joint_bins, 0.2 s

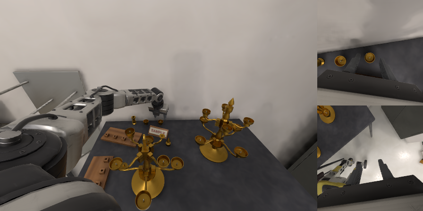R joints 146 77 -116 126 111 -97 28, 334 -299 368, 19 7 -98, 34 -94 0, 47. L joints 68 52 -82 56 73 -56 31, 579 471 68, 32 13 -94, 38 -93 0, 56. Torso joints 465. Base. Head 42 33. Camera 106 60 558, 62 56 -54, 67 -74 0

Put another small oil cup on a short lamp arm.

128 128 128 128 128 128 128 110 122 120 129 114 129 135 123 129 128 128 128 128 128 128
